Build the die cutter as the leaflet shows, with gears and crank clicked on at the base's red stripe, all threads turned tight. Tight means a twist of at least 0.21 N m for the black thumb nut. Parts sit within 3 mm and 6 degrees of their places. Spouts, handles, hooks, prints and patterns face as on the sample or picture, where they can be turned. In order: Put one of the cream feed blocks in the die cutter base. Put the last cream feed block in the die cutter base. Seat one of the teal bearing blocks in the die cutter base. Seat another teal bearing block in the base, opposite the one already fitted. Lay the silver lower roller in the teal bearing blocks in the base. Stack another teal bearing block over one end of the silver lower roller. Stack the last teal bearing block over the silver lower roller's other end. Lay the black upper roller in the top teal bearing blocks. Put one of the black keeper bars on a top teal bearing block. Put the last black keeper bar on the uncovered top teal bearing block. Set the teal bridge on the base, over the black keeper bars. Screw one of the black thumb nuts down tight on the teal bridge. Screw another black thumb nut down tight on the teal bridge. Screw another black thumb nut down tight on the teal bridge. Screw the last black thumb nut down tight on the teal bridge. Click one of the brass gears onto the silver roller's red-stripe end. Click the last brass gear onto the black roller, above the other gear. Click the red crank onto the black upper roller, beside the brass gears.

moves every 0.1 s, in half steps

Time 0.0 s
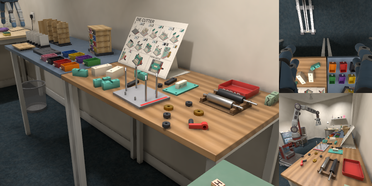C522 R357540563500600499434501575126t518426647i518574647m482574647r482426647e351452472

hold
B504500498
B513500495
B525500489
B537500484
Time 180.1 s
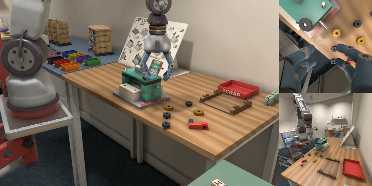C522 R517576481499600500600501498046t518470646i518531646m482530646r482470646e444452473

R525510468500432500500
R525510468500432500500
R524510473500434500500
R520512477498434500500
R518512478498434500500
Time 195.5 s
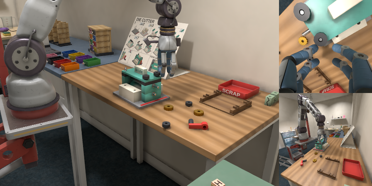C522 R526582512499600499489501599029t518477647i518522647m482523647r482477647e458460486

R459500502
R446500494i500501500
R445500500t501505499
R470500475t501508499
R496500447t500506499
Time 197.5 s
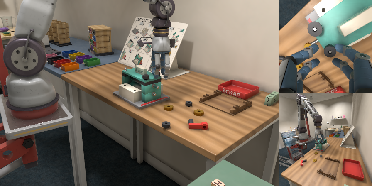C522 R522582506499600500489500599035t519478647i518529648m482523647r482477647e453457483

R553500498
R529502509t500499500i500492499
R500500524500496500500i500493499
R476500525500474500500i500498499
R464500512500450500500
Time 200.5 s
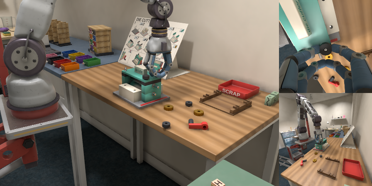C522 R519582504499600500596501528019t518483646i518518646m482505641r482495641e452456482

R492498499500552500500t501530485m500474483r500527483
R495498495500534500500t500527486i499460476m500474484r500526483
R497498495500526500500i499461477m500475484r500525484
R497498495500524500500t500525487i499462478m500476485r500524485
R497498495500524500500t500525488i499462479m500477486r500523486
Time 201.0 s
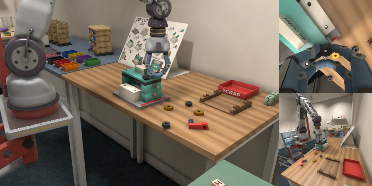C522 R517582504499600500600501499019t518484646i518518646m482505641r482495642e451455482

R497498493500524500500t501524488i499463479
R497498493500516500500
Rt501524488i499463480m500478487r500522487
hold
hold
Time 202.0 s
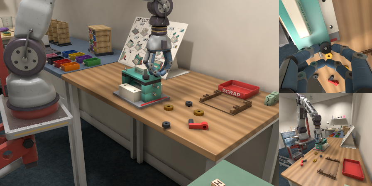C522 R519580504499600500589501545024t519481646i518521647m482507642r482493643e451455482

R515498508500386500500i500500499m500500499r500500499
R512510512500386500500t500496500i500503500m500503500r500497500
R510516514500394500500
R507512509500432500500
Rm500505501r500495501
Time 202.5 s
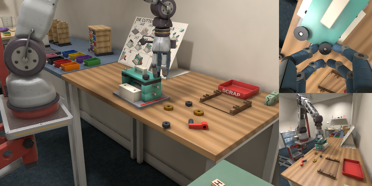C522 R522582507499600500527500596030t519478646i518523647m482510642r482490642e454457484

Ri500499500m500509503r500491503
Ri500499500m500510503r500490503
Ri500498500m500505503r500495503
R500500500500504500500t500504501i500495500m500500502r500501502
R498500500500508500500i500495500
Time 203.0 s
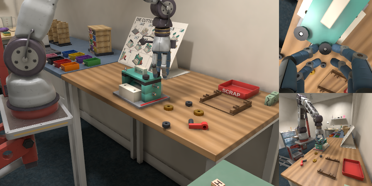C522 R522582507499600500529500596025t519479647i518520647m482518646r482482647e454457483

R498500498500514500500t500504500i500495500m500496500r500504500
R498498498500524500500t500506498i500491497m500493498r500508497
R497500495500542500500t500519491i500473487m500475488r500525487
R495500491500558500500t500530484i500458474m500462476r500538475
R493498491500566500500t500532482i500457472m500467477r500533477
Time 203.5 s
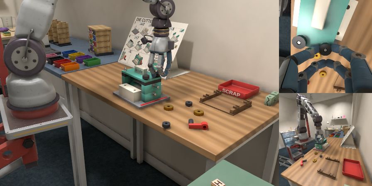C522 R521582506499600500561501579019t518483646i518518646m482506642r482496641e454457483

R495498491500566500500t501530484i500457473m500471481r500528481
R499498492500552500500t501528485i500459474m500472481r500527482
R501498492500534500500t501527486i500459475m500472482r500526483
R501498494498526500500i500460475m500473482
R502500500500490500500
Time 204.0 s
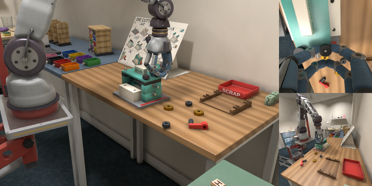C522 R519582505499600499584501554019t518483645i518518646m482506642r482496641e453456483

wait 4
Rt500514494i500478490m500485492r500514492
R503498496t500501500i500499500m500499500r500501500
Rt500499500i500501500m500501500r500499500
R500498498
R500498498t500500499m500500499r500500499
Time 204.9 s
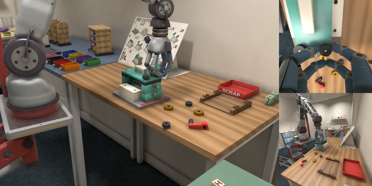C522 R520582505499600500580501560023t518481646i518520646m482508643r482494642e453456483

R500494498t500500499i500499499
R502484498t500496499i500503499m500504500r500496500
R504474499500502500500t500489501i500508500m500514503r500484504
R516466490500508500500t500487501i500511500m500519504r500479504
R531468483500518500500t500492502i500507501m500517504r500482504
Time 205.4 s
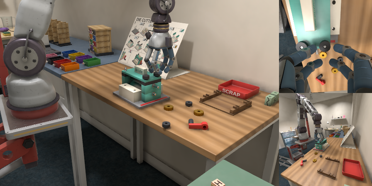C522 R521577504499600500581501558040t518471646i518527646m482519645r482482645e451455481

R553490474500534500500t500498501r500489502
R566518468498548500500m500505500r500494501
R575534461498554500500m500503500
R577538462500554498500
R568538466500554498500
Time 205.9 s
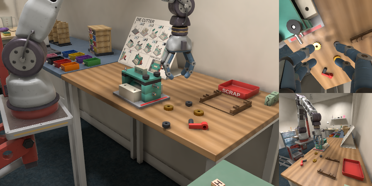C522 R539581495499600500598501520045t518469647i518531647m482530646r482470646e464462480

R555538472498550498500
R542548478498530498500
R529556484
R515548492
R507536497500500500500
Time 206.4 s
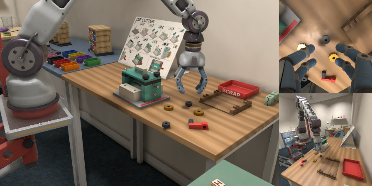C522 R549593490500600499600500496045t518469647i518531647m482530647r482470646e476471479

hold
R500506500
hold
hold
hold
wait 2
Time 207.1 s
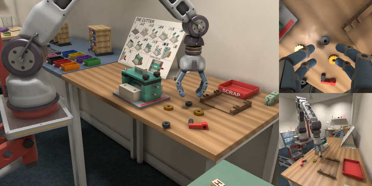C522 R549596490500600499600500496045t518469647i518531647m482530647r482470646e477472479

R500500502
hold
hold
hold
R500510500t500501500i500499500
R500522500t500507498i500490498m500491498r500509498
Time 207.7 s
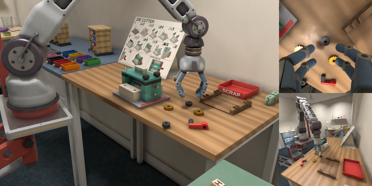C522 R549597490500600499600500496044t518470647i518530647m482530646r482470646e478472479

R500538500t500502500i500498500m500499500r500501500
R500546500t500504499i500494499m500495499r500505499
R502544500t500499501i500502501m500502501r500498501
R500536500
R500526500
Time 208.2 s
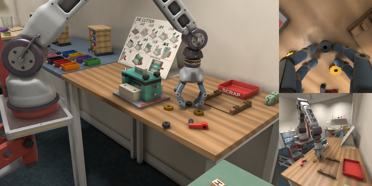C522 R549608490499600499600501496038t518473647i518526647m482527646r482473646e483477480

R500518500
hold
R500502500
Ri500501500
hold
Rt500502500i500498500m500498500r500501500
Rt500506500i500494500m500495500r500505500
Rt500509500i500491500m500492500r500508500
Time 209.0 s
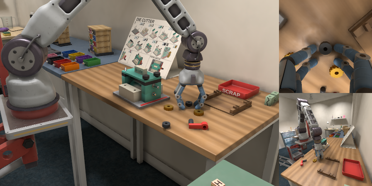C522 R549609490500600499600500496035t518475647i518525647m482526647r482474646e484478480

Rt500511500i500489500m500490500r500511500
Rt500506500i500495500m500495500r500505500
Rt500500499i500500499m500495500r500505500
Rt500504498i500495498m500497499r500502499
Rt500508497i500489496m500492497r500508497
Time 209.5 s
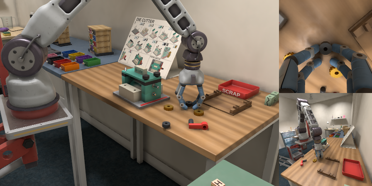C522 R549609490500600499600500496024t518481647i518520646m482517646r482484646e484478480

Rt500512496i500483495m500488495r500512495
Rt500512496i500483494m500489495r500512495
R500498500m500493497r500507497
R500484500r500503499
R500466500
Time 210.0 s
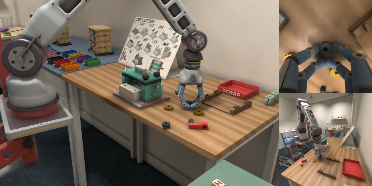C522 R549608490500600499600500496021t518482646i518519646m482507642r482494642e483478480

R498448502
R495438503
R491432505
R487434506
R480436509
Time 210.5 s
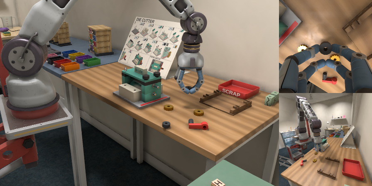C522 R547592491500600499600500496021t518482646i518519646m482507642r482493642e474469479

R476438512
R467442515
R461448518500502500500
R448450522500516500500
R436454530500530500500
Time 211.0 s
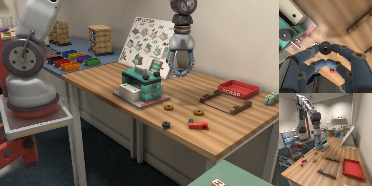C522 R538577496500600499600500491021t518482647i518519646m482507642r482493642e461460479

R421460538502538500500
R408470542502542502500
R402478545500540502500
R401486547500536500500
R399490547502534500500
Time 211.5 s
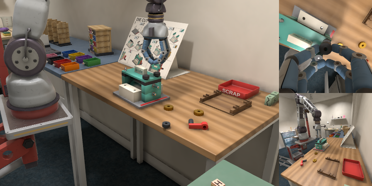C522 R513569507500600499590499457021t518482647i518519646m482507642r482493642e441451480

R399490547502532502500
R399490549500532502500
R401492547500532502500
R410498542502532500500
R424508534502528500500
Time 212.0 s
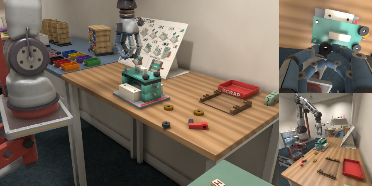C522 R487567520500600499573499432021t518482647i518519646m482507642r482493642e423447478

R452522523502516502500
R480530511
R495522503
hold
hold
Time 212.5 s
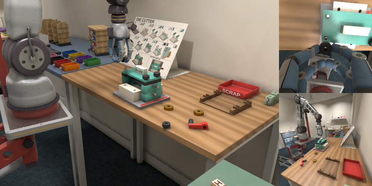C522 R480572523499600500568500427021t518482647i518519646m482507642r482493642e423447480

hold
R505512505
R511526508
R511530508
R507524505
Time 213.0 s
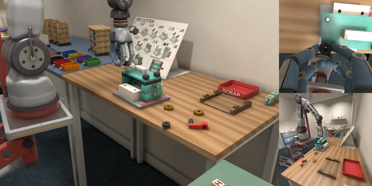C522 R482577524499600500568500427021t518482647i518519646m482507642r482493642e427448483

R504514503
hold
hold
hold
R500504500
R500508500
